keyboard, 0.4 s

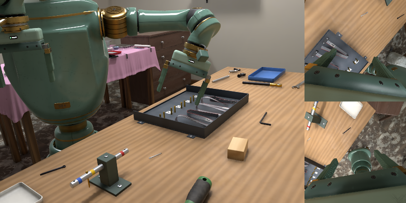R -328 154 656, 0 100 0, -98 0 -17, 110. L 61 259 770, -38 92 -8, -92 -37 14, 110. Camera 379, -2 34 94, 100 7 0

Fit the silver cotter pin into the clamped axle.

L> a35 f3 s42 k2 e15 l6
